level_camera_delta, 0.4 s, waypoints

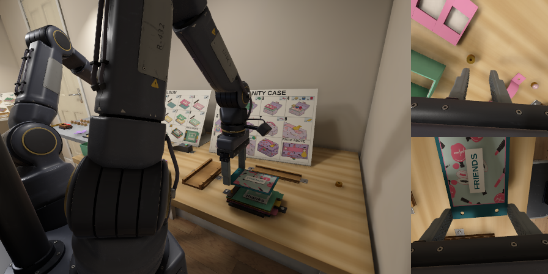R 65 290 497, 0 100 0, -56 0 -83, 89. L -417 297 906, 1 100 -3, 99 -2 -11, 32. Base. Camera 369, -2 33 94, 100 7 0

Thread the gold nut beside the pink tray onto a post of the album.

R500500500500500500493 L483508507504496502500 B500500500
